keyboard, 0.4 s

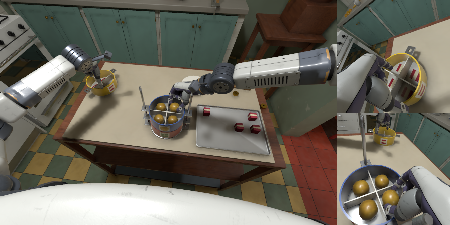R 25 477 357, -32 92 -23, -61 -1 79, 19, tips 15 23 124, 15 70 125, 6 45 63, -10 42 56, -22 42 51. L -343 510 545, 0 100 0, 38 0 -93, 60, tips 15 4 125, 15 -98 126, 6 -43 74, -10 -40 66, -21 -39 59. Base. Head 7 56. Camera 603, 0 83 56, 100 0 0

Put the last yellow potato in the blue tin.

R> f2 z3 thumb -2 -9 1 index -1 10 2 ring 0 -1 0 L> x1
